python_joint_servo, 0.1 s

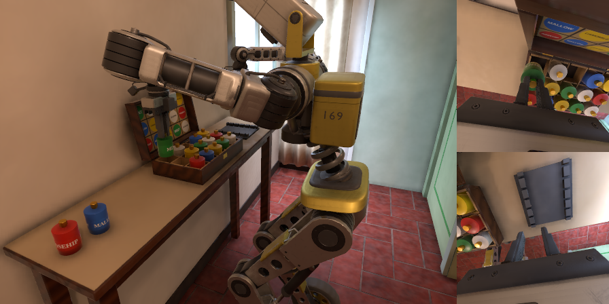R joints 121 74 -112 124 -79 92 -131, 345 -302 142, 0 0 -100, -1 -100 0, 34. L joints 115 32 -110 102 -70 80 -117, 431 118 146, 0 1 -100, -1 -100 0, 15. Torso joints 318. Base. Camera -134 808 436, 41 -83 -39, -90 -43 -3
right.servo_j([2.112, 1.294, -1.954, 2.162, -1.375, 1.611, -2.284])
right.gripper.move(0.034)
left.servo_j([2.013, 0.561, -1.927, 1.777, -1.223, 1.402, -2.035])
left.gripper.move(0.015)
torso.move(0.318)
base.move(0.000, 0.000, 0.000)

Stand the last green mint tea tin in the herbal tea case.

right.servo_j([2.113, 1.293, -1.953, 2.162, -1.373, 1.612, -2.283])
left.servo_j([1.991, 0.510, -1.929, 1.737, -1.229, 1.380, -2.026])
left.gripper.move(0.000)
